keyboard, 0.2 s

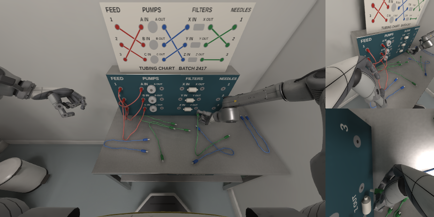R 248 596 519, -76 21 61, 25 97 -1, 2, tips 18 38 122, 19 63 124, 7 48 68, -11 46 60. L -358 343 310, 49 81 -33, -34 -17 -92, 16, tips 16 -28 122, 18 -74 123, 7 -47 80, -11 -43 72. Base. Head 0 46. Camera 685, 0 72 69, 100 0 0

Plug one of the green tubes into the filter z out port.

R> a1 f1 w8 x2 thumb 0 -3 2 index 0 2 3
